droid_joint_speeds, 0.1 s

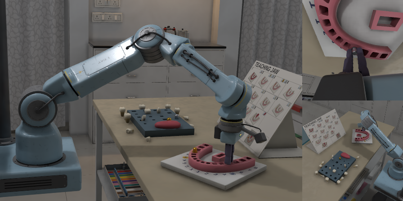R joints 2 57 -54 81 26 78 137, 578 -301 55, 0 0 -100, 67 74 0, 10. Torso joints 523. Base. Camera 41 -1372 494, 26 94 -23, 96 -26 3

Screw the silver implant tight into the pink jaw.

[0.00, 0.00, 0.00, 0.00, 0.00, 0.00, 0.00, 1.00, 0.000, 0.000, 0.000, 0.00]
